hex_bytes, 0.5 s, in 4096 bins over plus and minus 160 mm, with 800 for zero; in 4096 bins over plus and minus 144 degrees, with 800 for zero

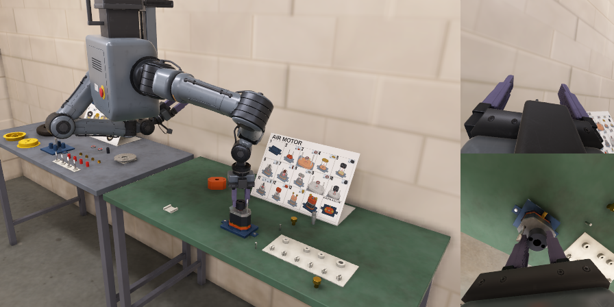R 52 677 1292, 1 100 0, 99 -1 11, 37. L -223 394 1771, 73 -51 45, 52 0 -85, 94. Base. Camera 1640, 1 35 94, 100 -2 0

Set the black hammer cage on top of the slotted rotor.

7FB7FF85D802801800726800800800800800800000800800800
